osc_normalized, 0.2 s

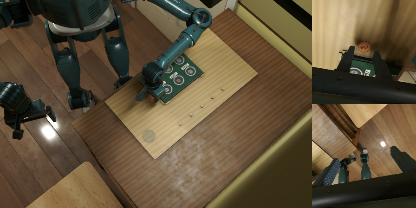R 509 -219 1095, 0 0 -100, 0 -100 0, 110. L 412 213 850, 1 1 -100, -91 -42 -1, 40. Base. Camera 981 52 2141, -38 12 -92, 27 96 1

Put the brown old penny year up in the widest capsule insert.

[0.000, 0.000, 0.000, 0.000, 0.000, 0.000, -1.00, -0.001, -0.001, -0.093, 0.000, 0.000, 0.000, 0.26, 0.000, 0.000, 0.000]
